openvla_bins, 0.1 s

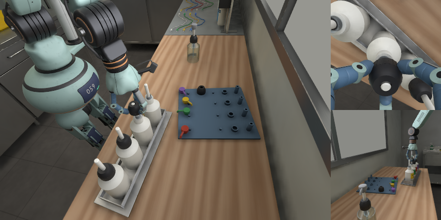R -99 -8 514, 15 68 72, -14 73 -67, 36, tips 0 -26 146, 22 12 146, -23 13 145. Base. Camera 556, -10 -67 -73

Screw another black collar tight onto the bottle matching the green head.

129 132 132 128 128 128 38 128 128 128 128 128 128 128 128 128 128 128 128
